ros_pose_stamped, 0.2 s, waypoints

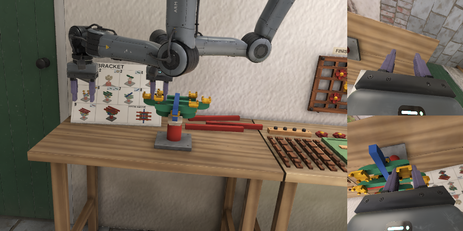R 269 145 216, 17 -12 -98, 57 82 0, 36. L 348 406 212, 0 0 -100, 50 87 0, 49. Base. Camera -670 707 508, 79 -53 -32, -54 -84 7
right_pose: {position: {x: 0.2690, y: 0.1454, z: 0.2157}, orientation: {x: 0.298, y: 0.949, z: -0.031, w: 0.100}}
right_gripper: {position: 0.0355}
left_pose: {position: {x: 0.3476, y: 0.4063, z: 0.2116}, orientation: {x: 0.256, y: 0.967, z: 0.002, w: 0.001}}
left_gripper: {position: 0.0485}
base: {forward: 0.0000, left: 0.0000, turn_left: 0.000}

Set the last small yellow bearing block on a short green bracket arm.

right_pose: {position: {x: 0.2690, y: 0.1454, z: 0.2137}, orientation: {x: 0.298, y: 0.949, z: -0.031, w: 0.100}}
right_gripper: {position: 0.0257}
base: {forward: 0.0003, left: 0.0000, turn_left: -0.001}
